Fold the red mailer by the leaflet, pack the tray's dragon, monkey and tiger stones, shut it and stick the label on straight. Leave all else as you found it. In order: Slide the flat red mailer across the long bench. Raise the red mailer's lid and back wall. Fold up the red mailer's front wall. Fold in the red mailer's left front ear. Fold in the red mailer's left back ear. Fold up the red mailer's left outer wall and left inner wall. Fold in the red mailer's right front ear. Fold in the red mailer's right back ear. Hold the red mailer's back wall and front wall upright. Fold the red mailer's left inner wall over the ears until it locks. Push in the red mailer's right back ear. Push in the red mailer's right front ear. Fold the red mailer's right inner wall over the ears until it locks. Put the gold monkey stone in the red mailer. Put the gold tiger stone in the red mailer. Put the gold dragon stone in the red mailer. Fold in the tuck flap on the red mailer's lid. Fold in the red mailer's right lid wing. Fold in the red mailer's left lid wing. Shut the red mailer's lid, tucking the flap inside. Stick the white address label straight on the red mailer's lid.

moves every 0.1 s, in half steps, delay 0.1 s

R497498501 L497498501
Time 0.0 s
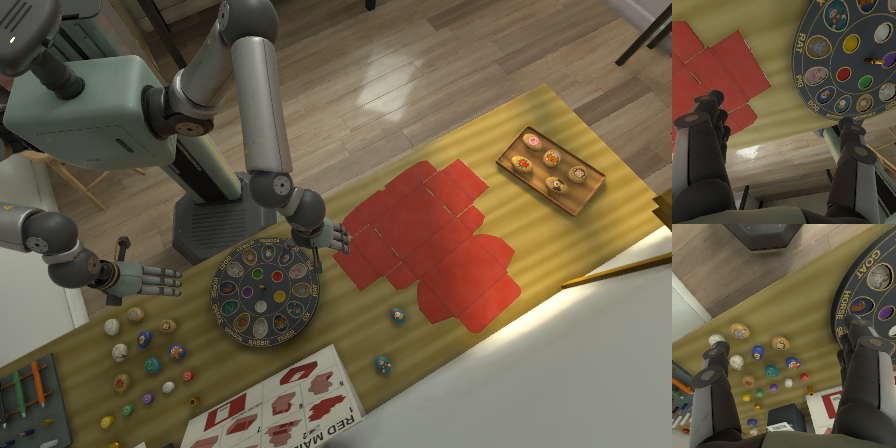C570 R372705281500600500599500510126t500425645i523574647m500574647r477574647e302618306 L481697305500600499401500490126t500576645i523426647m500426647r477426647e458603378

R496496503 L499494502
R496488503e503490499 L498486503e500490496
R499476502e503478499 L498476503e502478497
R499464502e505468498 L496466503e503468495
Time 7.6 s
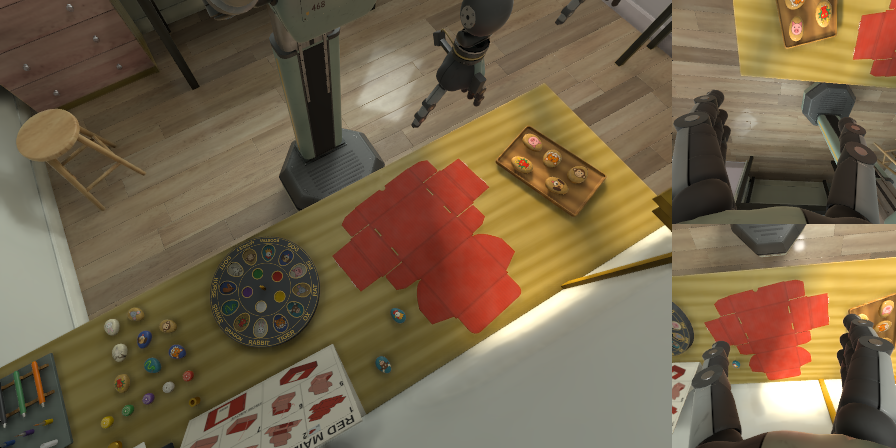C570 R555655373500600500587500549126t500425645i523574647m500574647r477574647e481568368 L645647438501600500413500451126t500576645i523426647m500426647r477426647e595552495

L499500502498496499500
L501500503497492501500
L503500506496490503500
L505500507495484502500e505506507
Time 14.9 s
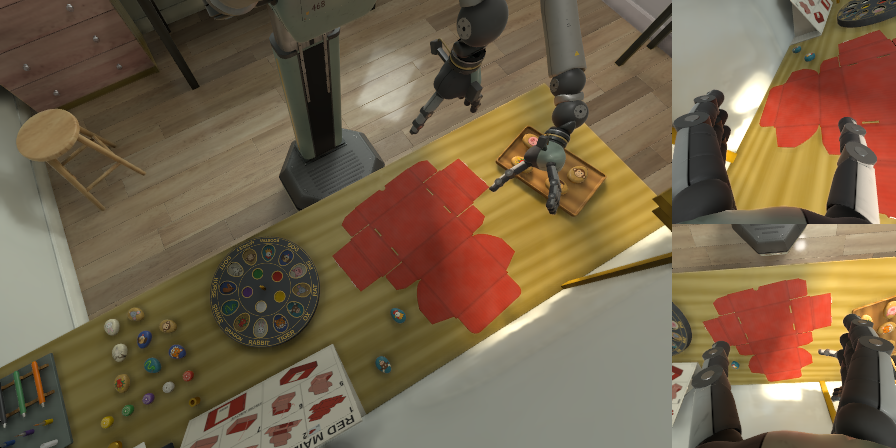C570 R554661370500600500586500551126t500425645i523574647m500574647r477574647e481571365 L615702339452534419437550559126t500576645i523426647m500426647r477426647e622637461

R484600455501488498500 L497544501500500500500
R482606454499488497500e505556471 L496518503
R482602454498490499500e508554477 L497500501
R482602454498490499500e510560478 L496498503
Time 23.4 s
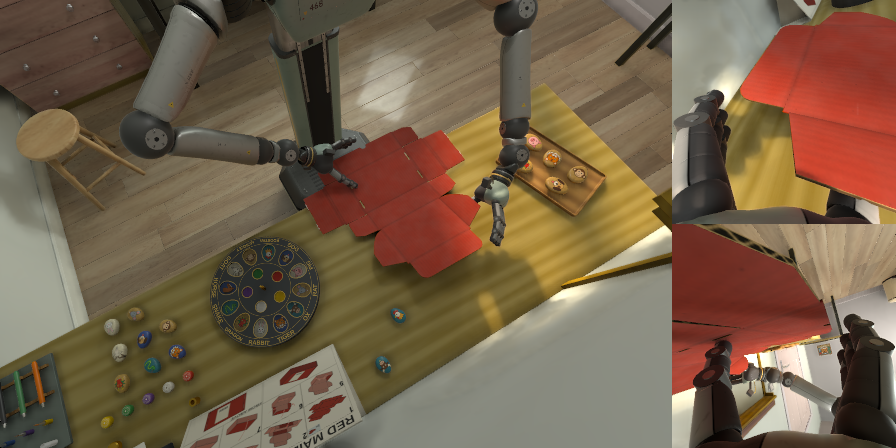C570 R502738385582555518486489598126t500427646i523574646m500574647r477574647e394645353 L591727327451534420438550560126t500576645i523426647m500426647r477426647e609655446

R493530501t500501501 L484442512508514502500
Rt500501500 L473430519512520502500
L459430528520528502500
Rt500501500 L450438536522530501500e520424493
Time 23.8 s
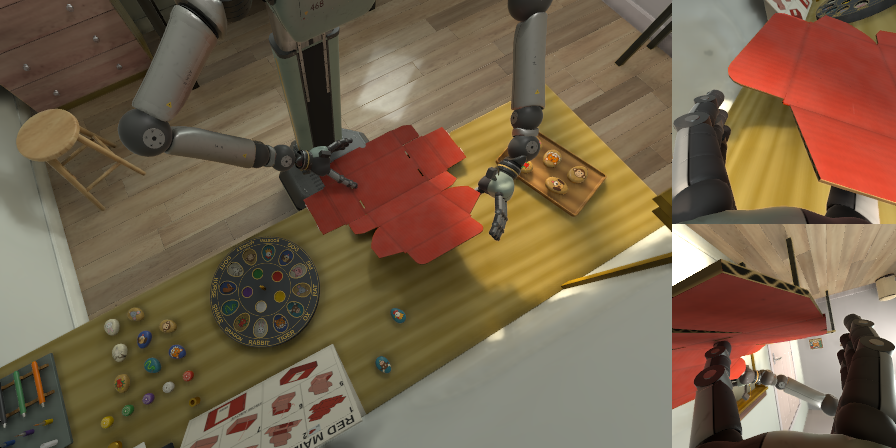C570 R501738385583552519484491598126t500426646i523574646m500574647r477574647e393645353 L586715330441539429445545570126t500576645i523426647m500426647r477426647e616643447

L442452546522530501500e514432487
Rt500501500 L439472555519526499500
Rt500499500 L439486560514522499500
Rt500499500 L440506563512516500500
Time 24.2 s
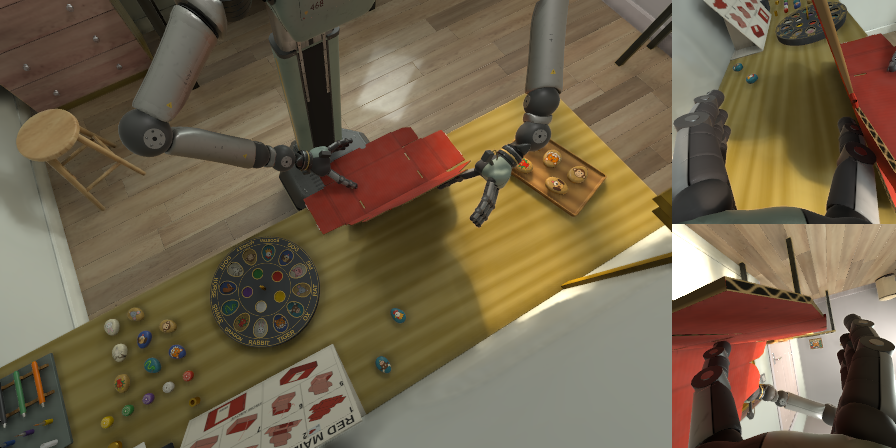C570 R501739385583552519483491598126t500426645i523574646m500574647r477574647e394645353 L575706340430547447459535584126t500575645i523426647m500426647r477426647e618632447

L443522565507510499500
R496528500 L449538563t500502499e509508525
L453548561
L463548550t500503499
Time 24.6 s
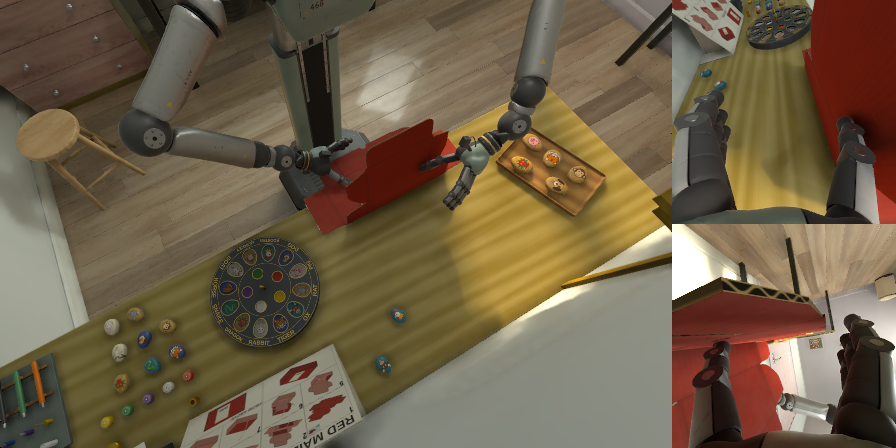C570 R501739386583552519483490598126t500425645i523574646m500574647r477574647e394645353 L562710354426550455466530589126t500574646i523426647m500426647r477426647e620631452

Rt500499499 L470544545t500504499
L480534532
L485526523t500503498
L489516515t500503498
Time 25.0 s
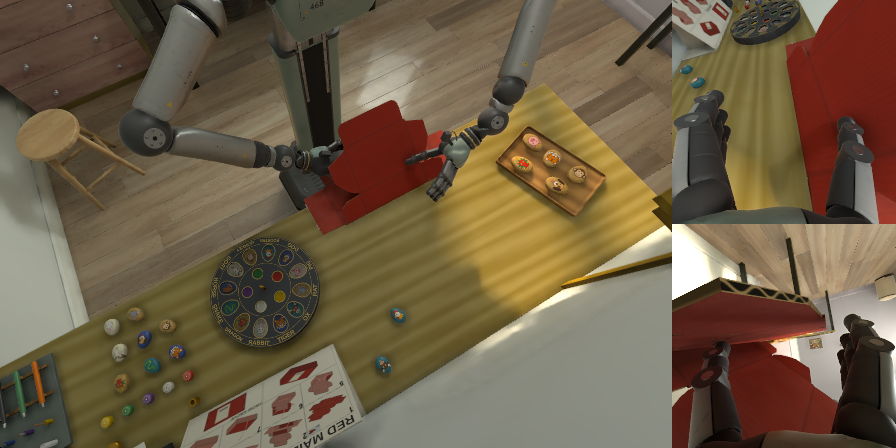C570 R501739386583552519483491598126t500425645i523574646m500574647r477574647e394645353 L556720363426550455466530589126t500575646i523426647m500426647r477426647e621636457

Rt500499500 L494508506t500505497
L500494491
Rt500499500 L509480475t500508497
L527470456t500508497e497484480
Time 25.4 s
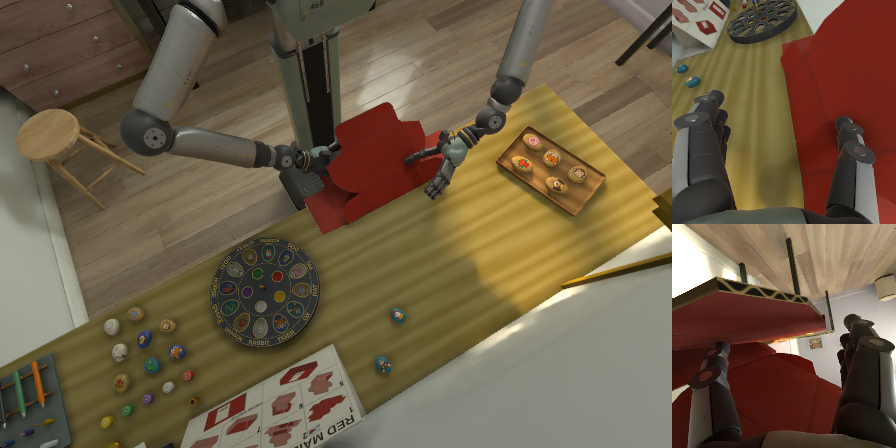C570 R501739386583552519483491598126t500425645i523574646m500574647r477574647e394645353 L555720364426550456467530589126t500573646i523426647m500426647r477426647e621636457

L547462437496496500500t500506497e496484475
L565472438492488502500e497496489
L577486449487480502500t500501499
L589498472484474500500
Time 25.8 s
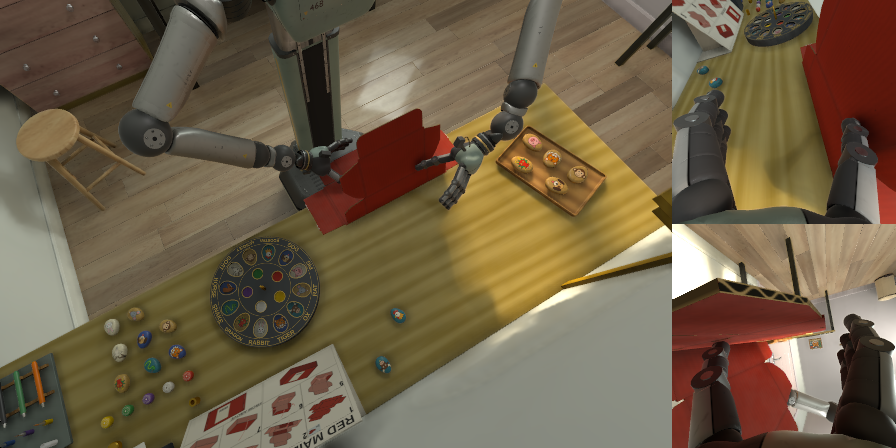C570 R501739386583552519483490598126t500425645i523574646m500574647r477574647e394645353 L564714353427548451463532587126t500579643i523426647m500426647r477426647e620634453

R496526500t500498500 L596504496479470500500t500499500
R496510500e499502502 L596506517479468500500t500499501
R497492498520500509500t500498499e484494507 L593506531480466498500t500498501
R498472492525508516500e476478507 L587502542483468497500t500497502
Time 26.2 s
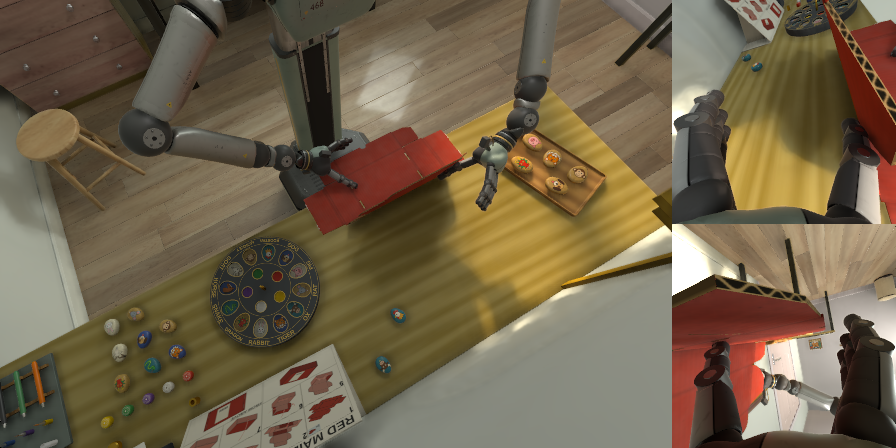C570 R501738386583553520483489598126t500425646i523574646m500574647r477574647e393645354 L585714351440540431446543573126t500579643i523426647m500426647r477426647e622639464

R499456486527516529500 L580498554489470496500
R505452475533528544500t500500499 L555492561497482489500
R511458465536538554500t500501500 L529492562506494481500
R514464458536546559500 L498494565512504475500e509452546
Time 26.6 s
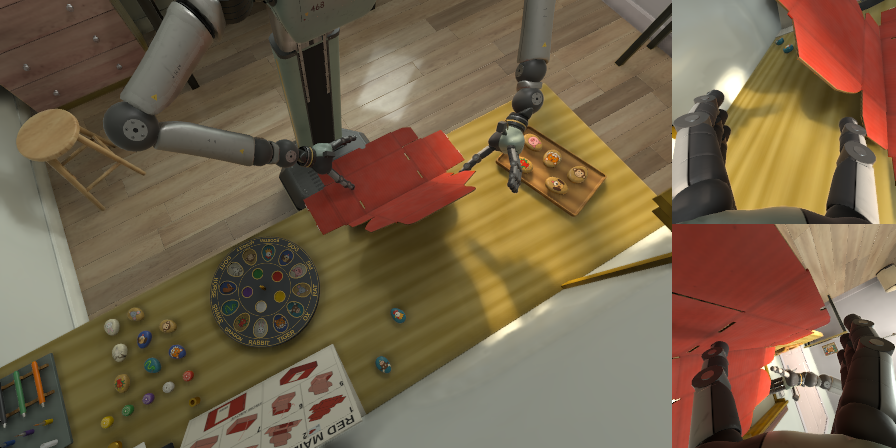C570 R501731382573565521500470595126t500423645i523574646m500574647r477574647e389638353 L602714361457537418435551557126t500576645i523426647m500426647r477426647e624638481

R513468452531548559500e573470456 L468500569517510470500
R512468450524552559500 L445502577521514466500
R514468450520558559500 L428502588524518465500
R514470455514556553500 L423504592524520465500
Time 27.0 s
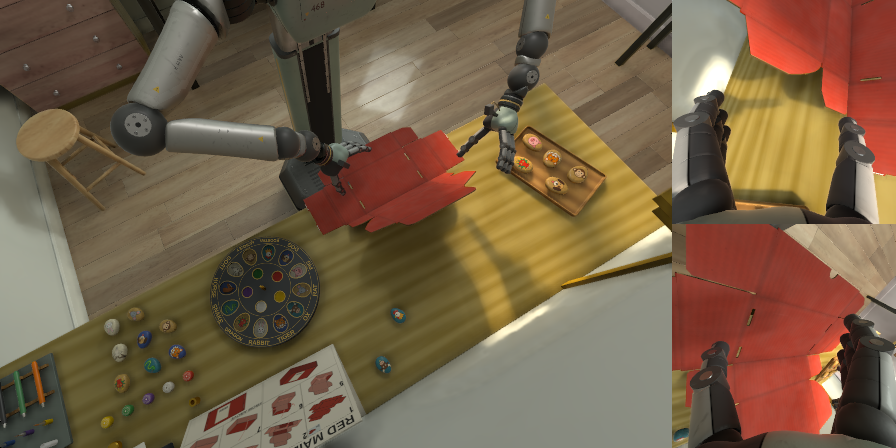C570 R503723371543589516554460574126t500424645i523574646m500574647r477574647e409628342 L595714379463558427453556568126t500576645i523426647m500426647r477426647e625627495

R512474461508550548500 L422504591524522465500
R508484473504536534500 L423504590525524468500
R504492484501520519500 L425506586525524471500
R499496493501510507500 L428504579524522474500e503490486
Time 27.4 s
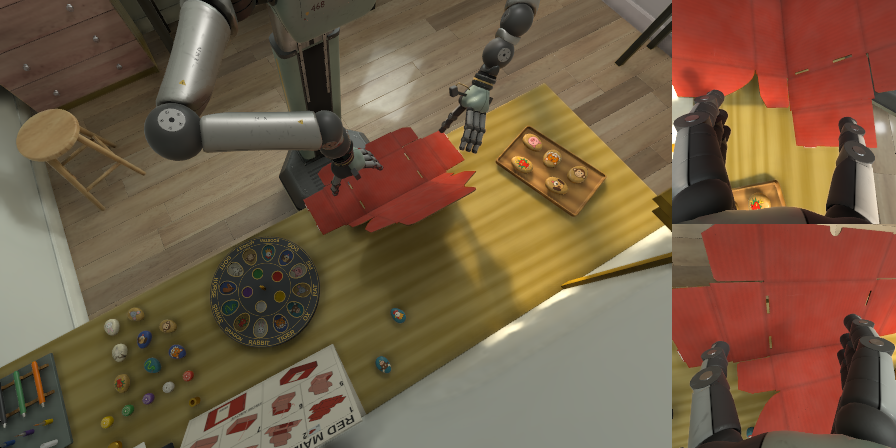C570 R505719363520597511584478549126t500424645i523574646m500574647r477574647e426623337 L579716399470578445479551584126t500576645i523426647m500426647r477426647e624624501

R498498499 L441504565521518479500e507490474
L461502542514514487500
L480502519
L494502506503502499500
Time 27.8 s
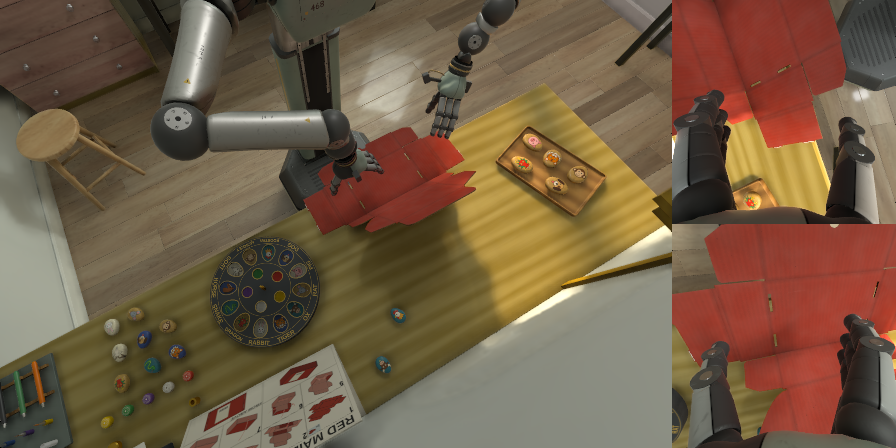C570 R505719362518598510586479547126t500424645i523574646m500574647r477574647e426622337 L569717411475587458495542590126t500576645i523426647m500426647r477426647e625623499

hold
hold
hold
hold
hold
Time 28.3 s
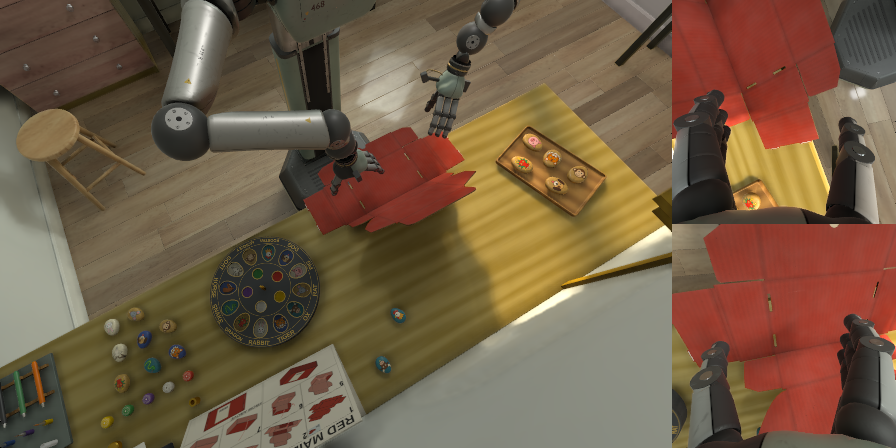C570 R505719362518598510586479547126t500424645i523574646m500574647r477574647e426623337 L568717411475588459496541591126t500576645i523426647m500426647r477426647e625623498

R497500501 L498500499
R497502501
hold
hold
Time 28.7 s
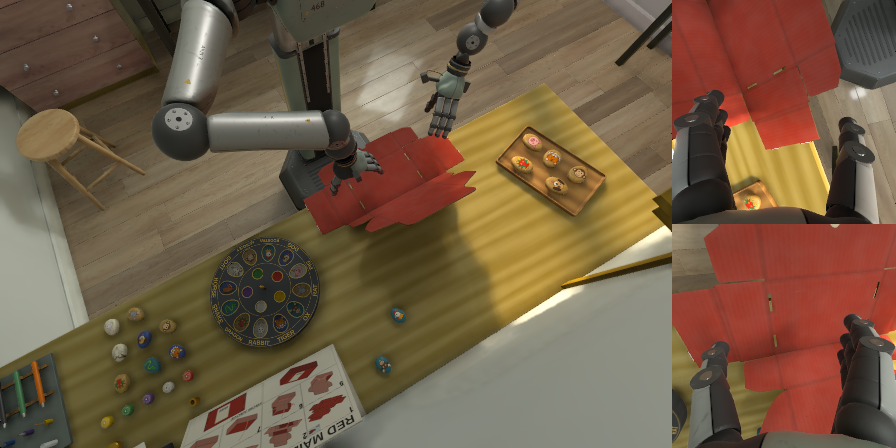C570 R505719362518598510586479547126t500424645i523574646m500574647r477574647e426623337 L568717411475588459496541591126t500576645i523426647m500426647r477426647e625623497

hold
Lt500496501i500502501m500502501r500502501
Lt500472509i500508504m500508504r500508504
Lt500439509i500530509m500530509r500530509
Lt500411497i500552509m500552509r500552509
Lt500408480i500554505m500554505r500554505
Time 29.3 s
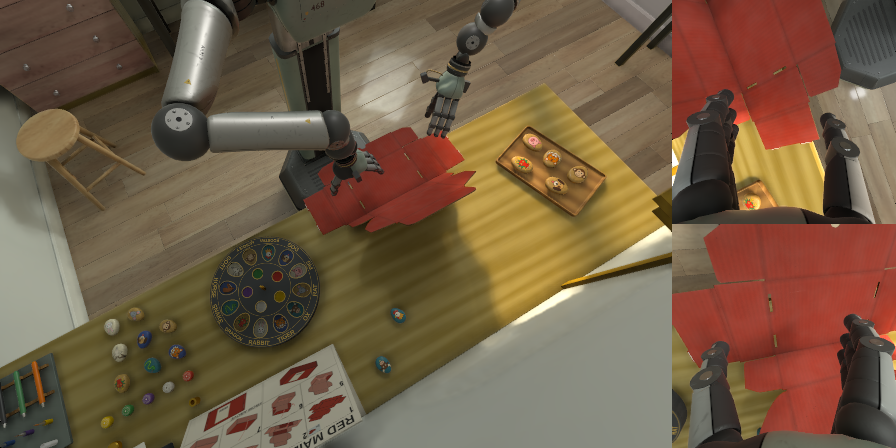C570 R505719362518598510586479547126t500424645i523574646m500574647r477574647e426623337 L568717411475588459496541591061t500529656i523451655m500451655r477451655e625623497

Li500536501m500536501r500536501
Lt500463480i500517499m500517499r500517499
Lt500487492i500506499r500506499
Lt500492494i500508494m500519494r500508494
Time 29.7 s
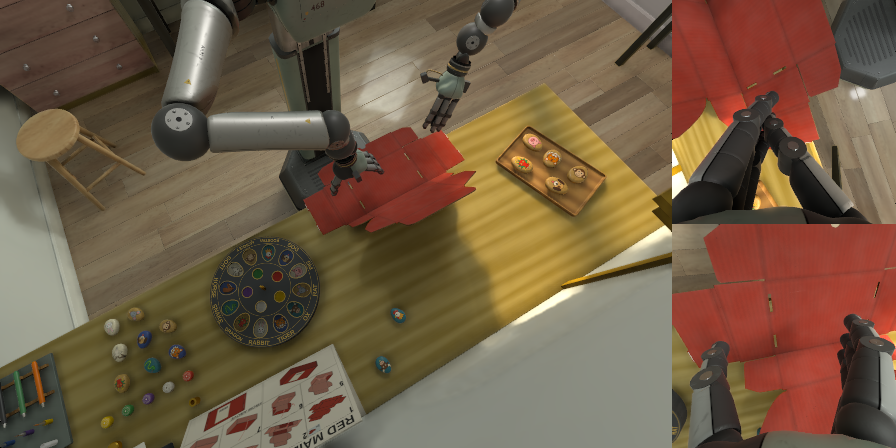C570 R505719362518598510586479547126t500424645i523574646m500574647r477574647e426623337 L568717411475588459496541591000t500481644i523486656m500470658r477486656e625623497

Lt500504498i500508480m500523479r500508480
Lt500514499i500505463m500519461r500505463
Lt500515500i500496459m500513456r500496459
Lt500515501i500492475r500492475
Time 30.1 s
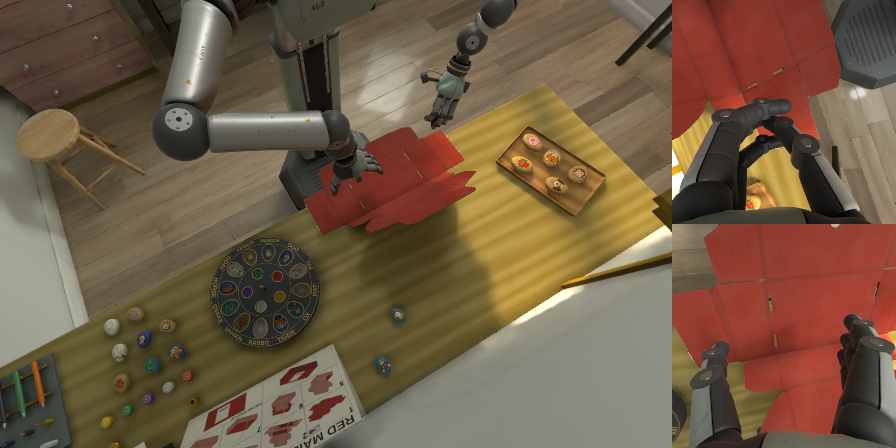C570 R505719362518598510586479547126t500424645i523574646m500574647r477574647e426623337 L568717411475588459496541591000t500486641i523498628m500474642r477498628e625623497

Lt500507500i500493491m500507481r500493491
Lt500507500i500495497m500499497r500495497
Lt500505501i500498497m500500497r500498497
Rt500503502i500498501m500499501r500498501 Lm500501496
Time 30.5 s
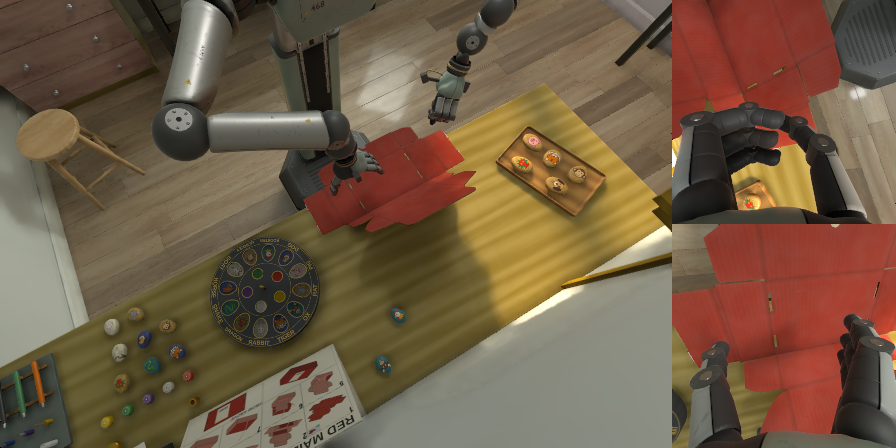C570 R505719362518598510586479547126t500424645i523574646m500574647r477574647e426623337 L568717411475588459496541591000t500500643i523490610m500487612r477490610e625623497

Rt500527510i500489505m500489505r500491504 Lt500501501
Rt500562510i500466510m500466510r500468509
Rt500590497i500446509m500445509r500446509 Lt500500501
Rt500592480i500447504m500447504r500448505
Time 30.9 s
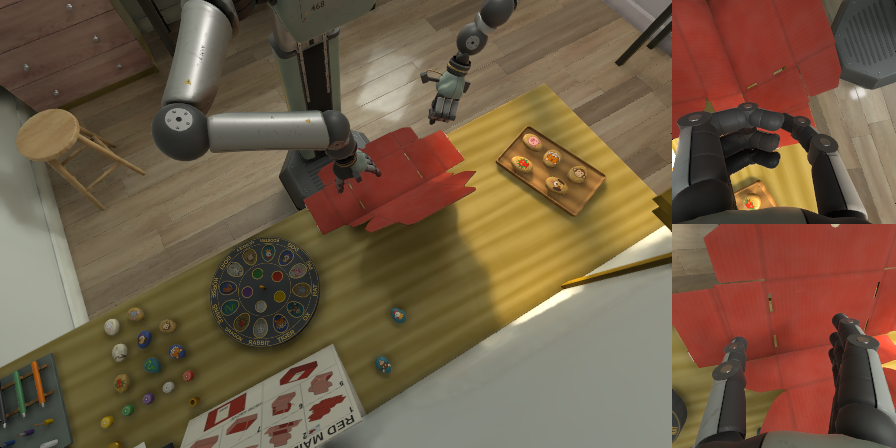C570 R505719362518598510586479547058t500471656i523546656m500546656r477548655e426623337 L568717411475588459496541591000t500501644i523490609m500488609r477490609e625623497

Ri500464500m500465500r500466501 Lt500499501m500501499
hold
Rt500515491i500493499m500487498r500494499 Lt500499500
Rt500509494i500494494m500479493r500493494
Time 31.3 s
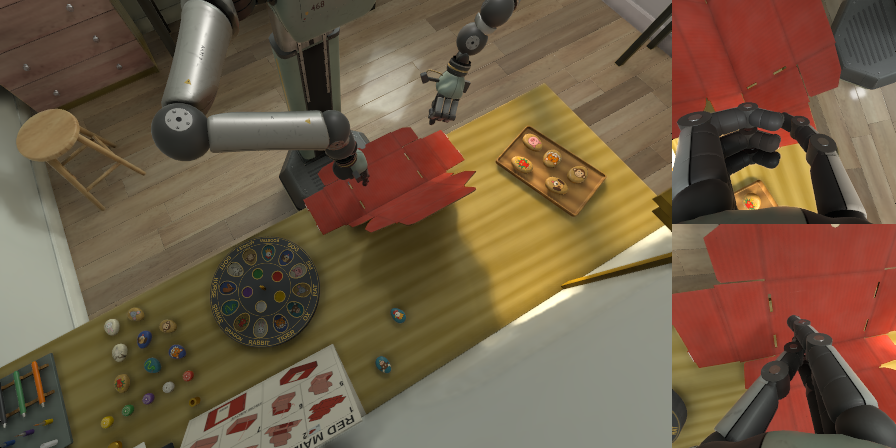C570 R505719362518598510586479547000t500519644i523512656m500529658r477515657e426623337 L568717411475588459496541591000t500500645i523490609m500488608r477490609e625623497

Rt500496498i500494479m500477479r500491479
Rt500485500i500498463m500481461r500495462
Rt500482499i500506461m500486455r500505460
Ri500509476m500487463r500508476
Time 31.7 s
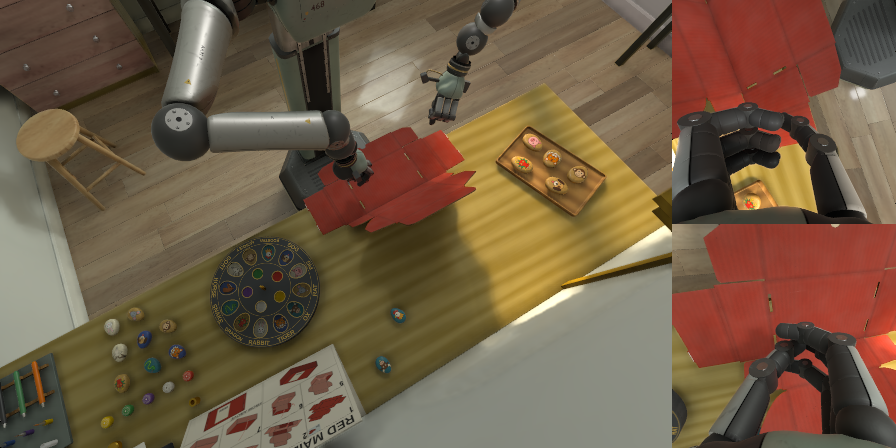C570 R505719362518598510586479547000t500514642i523502628m500526641r477502628e426623337 L568717411475588459496541591000t500500645i523490609m500489608r477490609e625623497

Rt500490500m500494481
Ri500505497m500502497r500504497
Ri500502496m500500497r500502496
R506502501498500503500t500499501i500501497 L494504503
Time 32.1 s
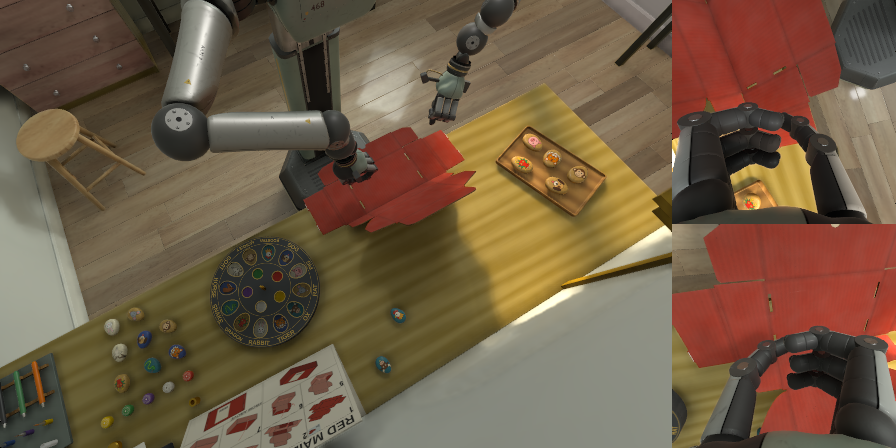C570 R505719362518598510586479547000t500499644i523510611m500513612r477510611e426623337 L568717411475588459496541591000t500500645i523490609m500489608r477490609e625623497

R524512502495500509500t500500501m500499497 L480518507499500497500
R544524504493498512500e593500497 L461532508498500495500
R556538506489498515500e613510503 L439544503499498493500
R554546505489500515500t500501500m500499500e606524511 L417552497499498493500
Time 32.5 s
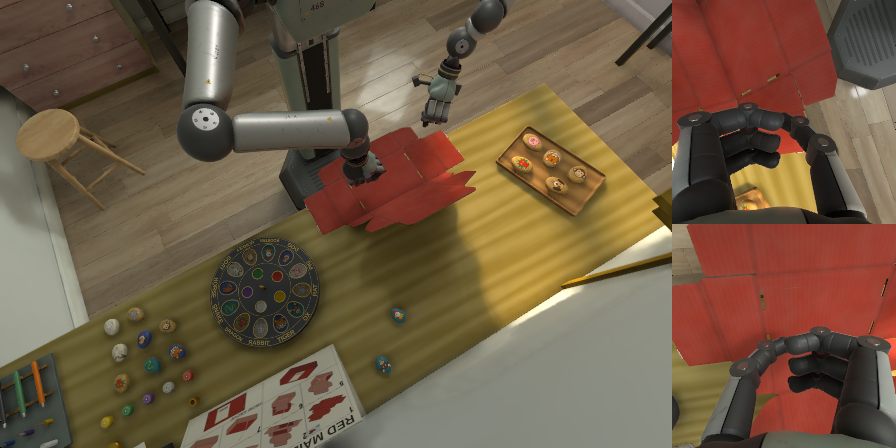C570 R512723363511599507586487549000t500499645i523511608m500512609r477511608e437623337 L562722412477588459497542591000t500500645i523490609m500489608r477490609e625625494

R535554503494500510500m500499499e579532514 L395554496500496488500
R513552501497500505500 L387546501499496486500
R500546500497500501500 L391532510498496483500e455576356
R496540503 L403522517498496483500e435584370
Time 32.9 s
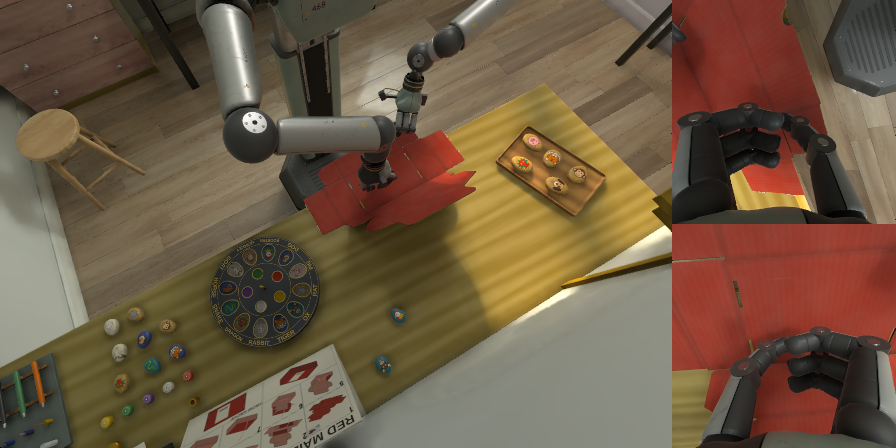C570 R519735363504600503587495549000t500499644i523511608m500512608r477511608e454629339 L541734412486590459499542591000t500500645i523489609m500489608r477489609e623639468

R496532503 L426516518499496486500e430586399
R499522502 L450514520500498488500e430580429
R502518501t500500501 L465512522499498490500e422576438
R501522503t500500501 L470516517499498493500e409566433
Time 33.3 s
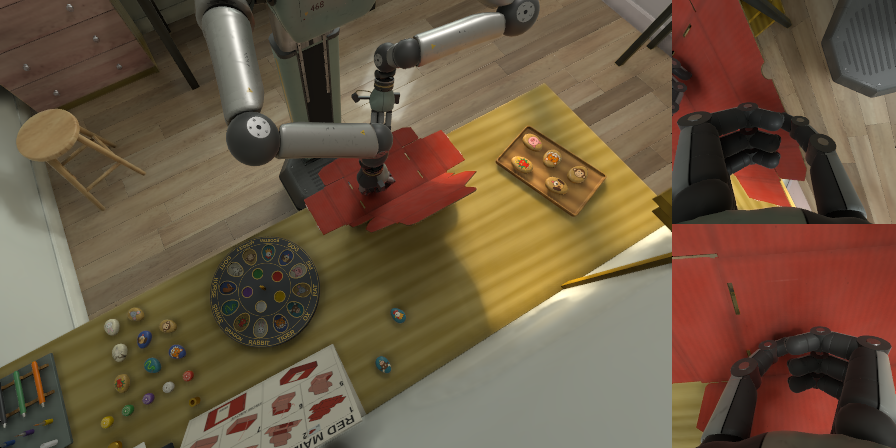C570 R518740363504600502587495549000t500503642i523511608m500512608r477511608e455633340 L525738417496590458501543590000t500500645i523489609m500489608r477489609e604661442

R501524503t500498503 L476524505499498493500e431548448
R501526503 L485536498500498496500e477512480
R503526506 L489546499e504478480
R505526507t500490509 L503538483e512456475
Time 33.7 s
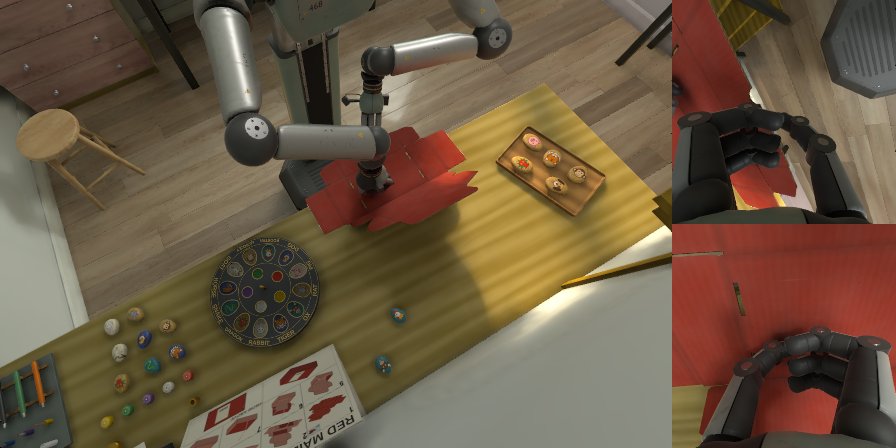C570 R518741362505600502587495549000t500508638i523511608m500512608r477511608e455634340 L520744417500590457502543590000t500500645i523489609m500489608r477489609e595666436

Rt500487511 L514518455e521458487
Rt500485512 L515496449e524482514
R505524507t500484512 L512476466497500501500e519502527
Rt500486511 L510460483495500502500e510508524
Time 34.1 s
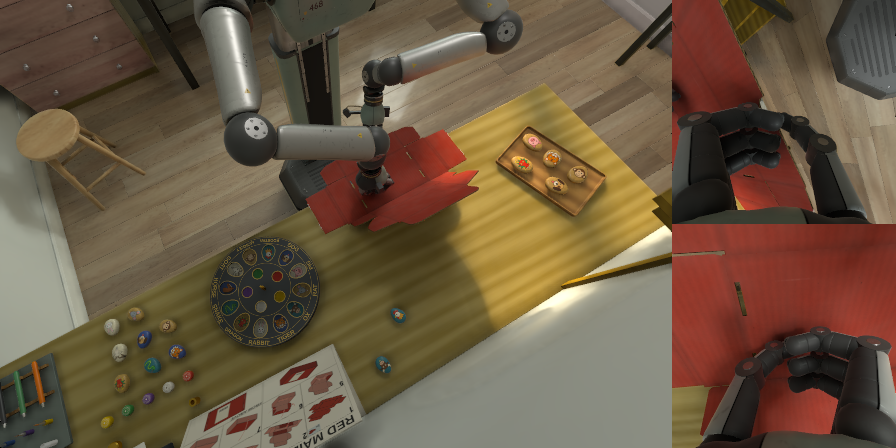C570 R518741362506600502587494549000t500509638i523511608m500512608r477511608e454634340 L522746409500590457502543590000t500500645i523489609m500489608r477489609e598660434

Rt500484512 L509446489490500501500e501514514
Rt500482512 L512442482488500500500e498510508
Rt500481513 L518444471488500500500t500496498
Rt500479513 L524452461t500494497e510466483
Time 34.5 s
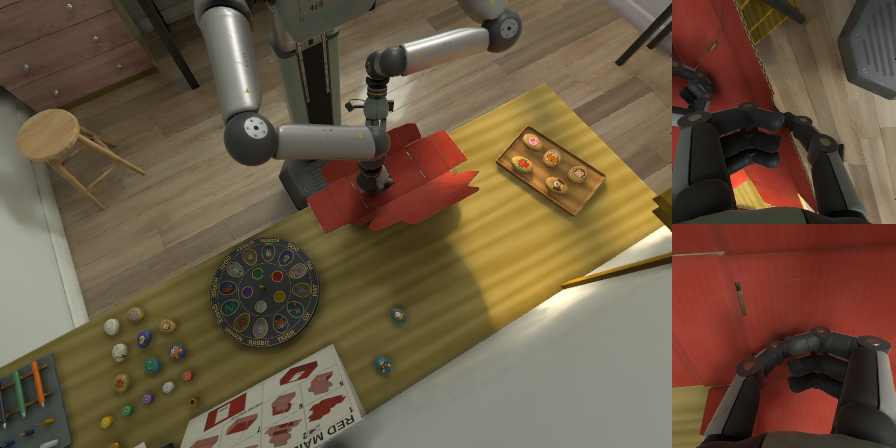C570 R518741362506600503587494549000t500509639i523511608m500512608r477511608e454634340 L524734405499587450502550587000t500505647i523489609m500489608r477489609e600662438

Rt500478514 L529462452503500499500t500493497e511434460
Rt500477514 L533474445513500498500t500492496e513424459
Rt500476513 L533490441517500498500t500491496e515440477
L534502439521500500500t500491496
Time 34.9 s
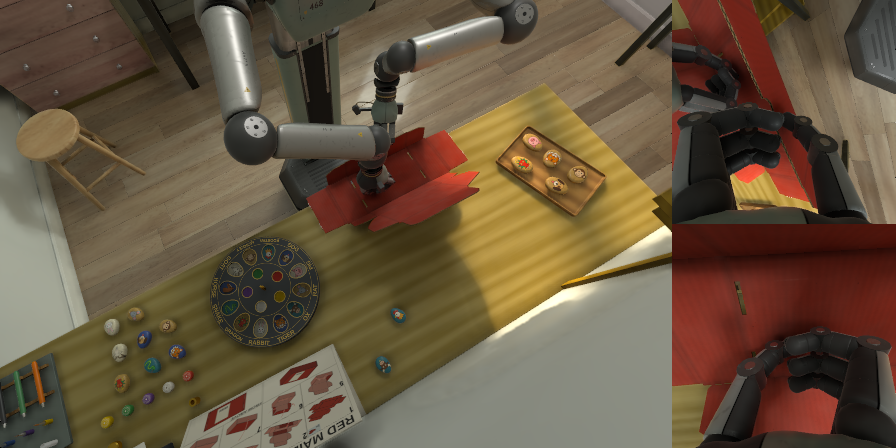C570 R519741362506600503587493549000t500509640i523511608m500512608r477511608e454633340 L529728396499589455502545589000t500504647i523489609m500489608r477489609e602652432

Rt500474513 L533514441521500500500t500491496
Rt500473513 L527518451516498500500
Rt500472513 L518518469512500500500t500493496
Rt500471513 L512512482505500498500
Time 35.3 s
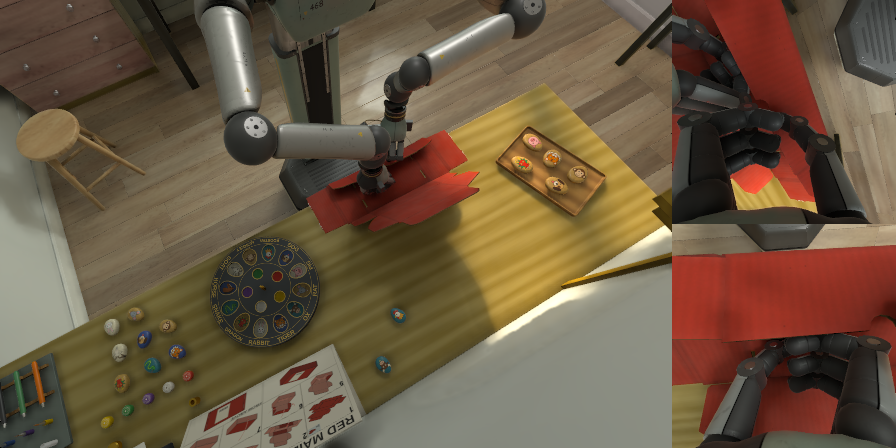C570 R519741362506600503587493549000t500508641i523511608m500512608r477511608e454634340 L535731386499595469502531595000t500499644i523489609m500489608r477489609e604646430

Rt500470513
Rt500470513 L507500504494498499500t500495498
Rt500469513 L506486531484498500500t500495499
Rt500468513 L511484563479500500500t500497499
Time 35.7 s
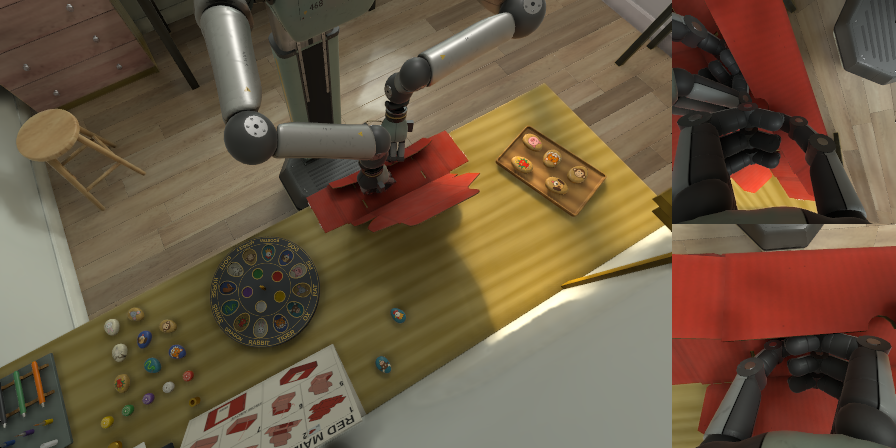C570 R519741362507600503587493549000t500507641i523511608m500512608r477511608e455634340 L535731387500594466502534594000t500496643i523489609m500489608r477489609e604646430

Rt500467513 L521490585478502502500t500500501e549510589
Rt500466513 L527498584481500501500e558510610
Rt500465512 L528502564488500500500t500502501
Rt500465512 L525506546493500501500t500503502
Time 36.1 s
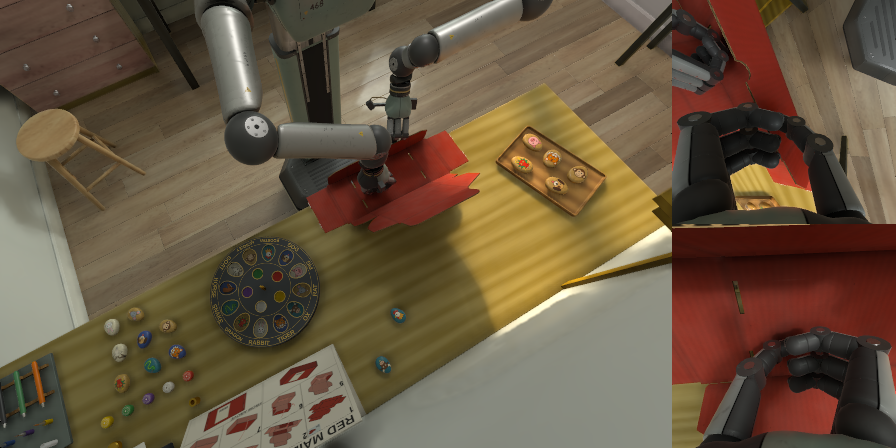C570 R520740363507600503587493549000t500506642i523511608m500512608r477511608e454633340 L540729403500588453502547588000t500495643i523489609m500489608r477489609e613648447

Rt500465512 L523508540495500502500
Rt500464512 L526508540495500502500t500504502
Rt500465512 L529508539t500503501
L527506529496500500500
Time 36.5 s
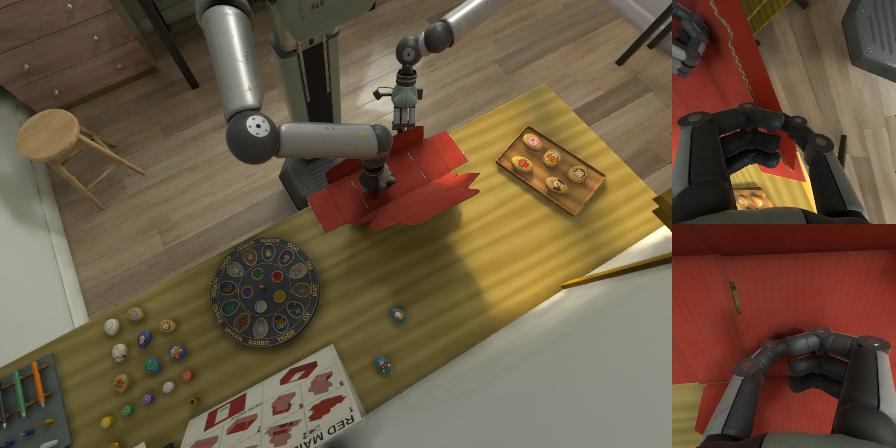C570 R520740363507600503587493549000t500503642i523511608m500512608r477511608e455633340 L546731413500587450501550587000t500498645i523489609m500489608r477489609e621648473

L512502511
Rt500467511 L503500499
L498498495
hold
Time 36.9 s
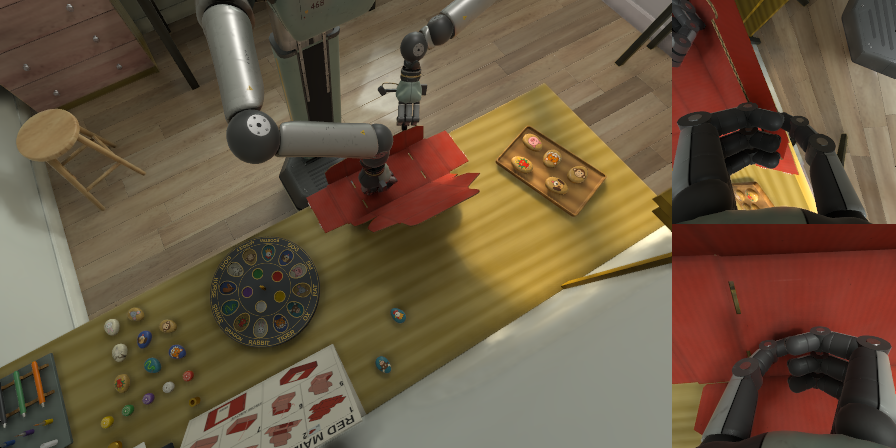C570 R520740363506600503587493549000t500502642i523511608m500512608r477511608e455633340 L549731416499586449501551586000t500500645i523489609m500489608r477489609e621646485

hold
L519500511506518501500
L542500523513536501500
L561504530517548503500
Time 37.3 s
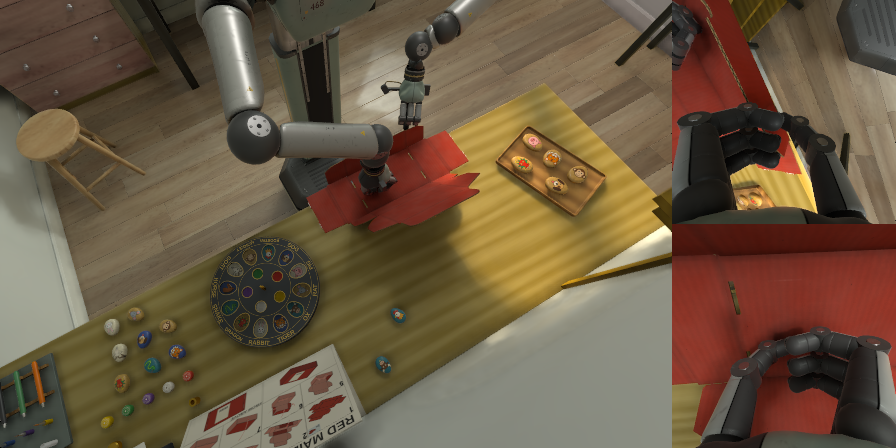C570 R520741363506600503587493549000t500502641i523511608m500512608r477511608e455634340 L552731417495587451509549587000t500500645i523489609m500489608r477489609e622644487

Rt500468513 L566508530516554504500
L548510520512544507500
L522510505509532505500
L488504480505518503500
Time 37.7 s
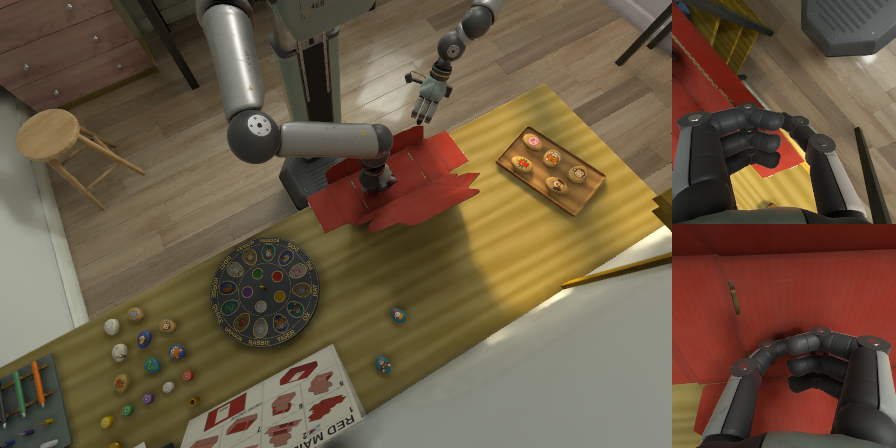C570 R520741363506600502587493549000t500502641i523511608m500512608r477511608e455634340 L563733423477591464537542583000t500500645i523489609m500489608r477489609e624631498

L471494454502508501500
L490486440501512498500
Rt500467513 L517482432501524494500
L520482424501536494500e503484417
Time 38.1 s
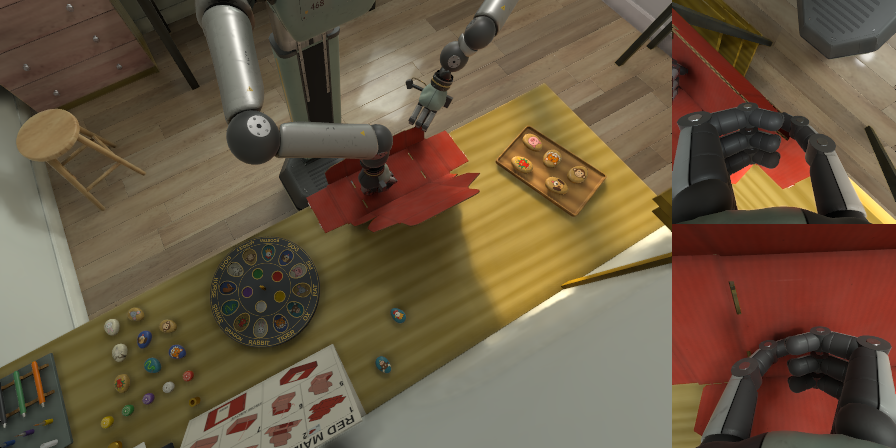C570 R520741363506600503587493549000t500503641i523511608m500512608r477511608e455633340 L561731413473591469546541579000t500500645i523489609m500489608r477489609e625633487

L501484420501542494500
L473486430499544493500t500499499
L448486441500546491500
L435492461499542493500
